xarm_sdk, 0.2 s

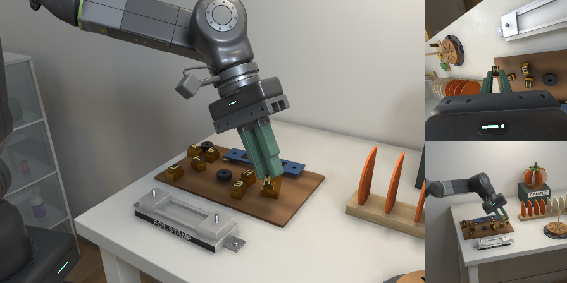R 621 33 868, 41 -32 -86, -78 37 -51, 15. Camera 688 -443 1144, -27 86 -43, 96 28 -4
arm.set_servo_cartesian([620.6, 33.5, 868.3, -149.5, -5.4, -118.8])
arm.set_gripper_position(116)

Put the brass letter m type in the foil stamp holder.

arm.set_servo_cartesian([625.6, 33.2, 868.9, -153.1, -26.0, -106.7])
arm.set_gripper_position(0)
